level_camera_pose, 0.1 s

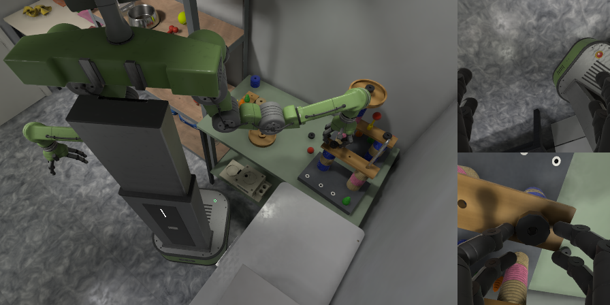R 427 981 683, 0 100 0, -91 0 41, 41, tips 18 -28 147, 18 29 147, -18 28 146, -18 -28 146. L -791 1100 657, 0 100 0, 91 0 40, 126, tips 18 74 147, 18 -74 147, -18 -74 147, -18 74 147. Base. Camera 1942, -3 84 54, 100 3 0
R607745421500600500409500541041t500500500i500500500m500500500r500500500 L302775414500600500591500540126t500500500i500500500m500500500r500500500 B500500500

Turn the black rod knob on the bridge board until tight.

R604745421499600500400499490041i500499500
